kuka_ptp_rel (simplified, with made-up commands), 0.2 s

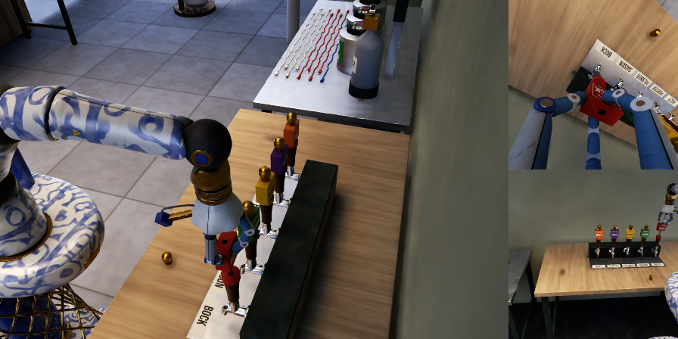R joints 15 37 30 69 -18 78 -82, 605 25 318, 0 0 -100, -9 100 0, 30, tips 0 -21 146, 20 13 146, -21 13 146. Torso joints 571. Base. Camera 854 -404 941, -29 70 -66, 94 35 -4

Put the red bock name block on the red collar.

PTP_REL {A1 0.09, A2 0.65, A3 -0.33, A4 2.26, A5 -0.30, A6 -2.82, A7 0.39}
GRIP(14.9)
